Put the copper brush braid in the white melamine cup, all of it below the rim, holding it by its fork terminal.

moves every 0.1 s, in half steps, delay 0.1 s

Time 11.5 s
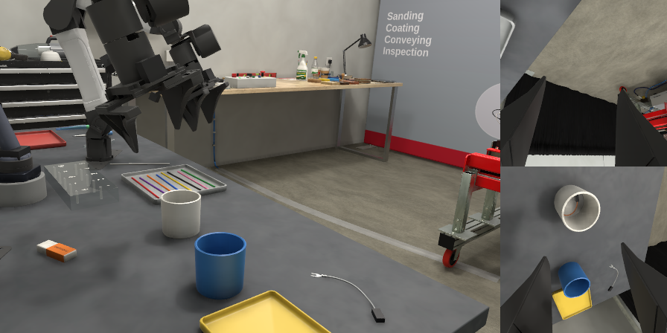C516 R466536409541590512568461562075 L471552522551586493540484590075

hold
hold
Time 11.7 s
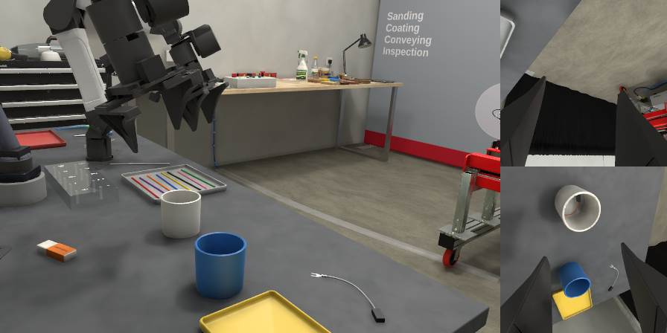C516 R466536409541591512568461562075 L471552522551586493540484590075

hold
hold
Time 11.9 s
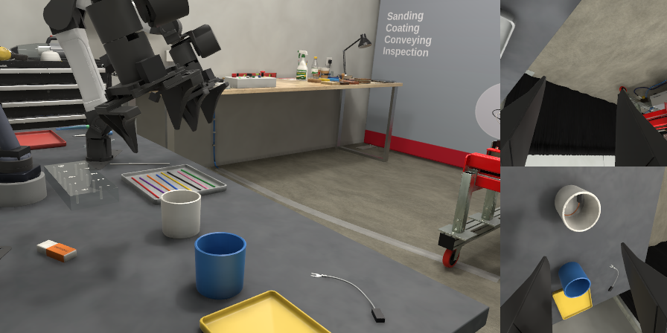C516 R466536409541591512568461562075 L471552522551586493540484590075

hold
hold
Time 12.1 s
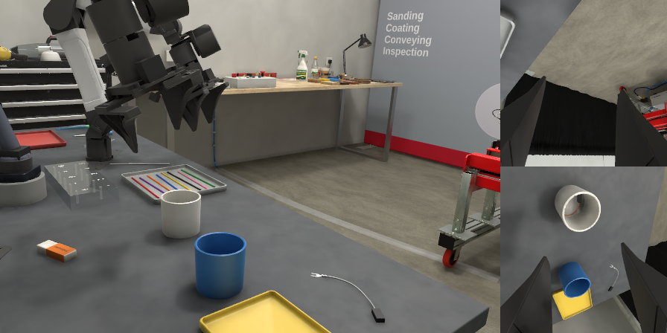C516 R466536409541591512568461562075 L471552522551586493540484590075

hold
hold
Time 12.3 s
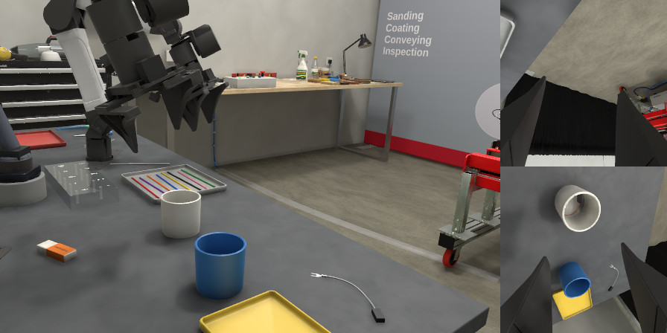C516 R466536409541591512568461562075 L471552522551586493540484590075

hold
hold
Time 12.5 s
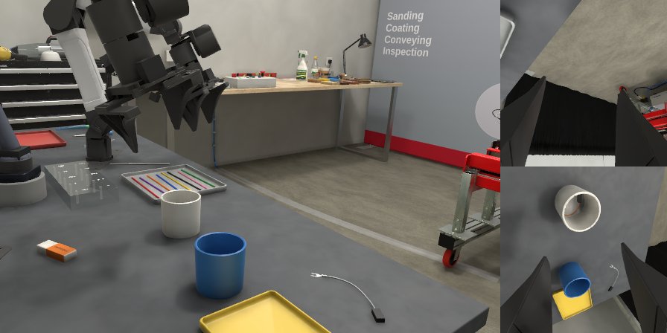C516 R466536409541591512568461562075 L471552522551586493540484590075

hold
hold
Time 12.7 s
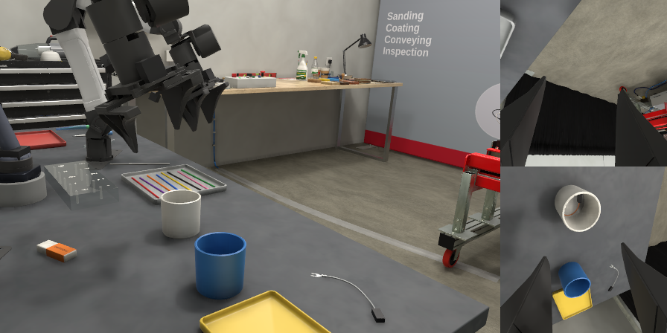C516 R466536409541591512568461562075 L471552522551586493540484590075

done
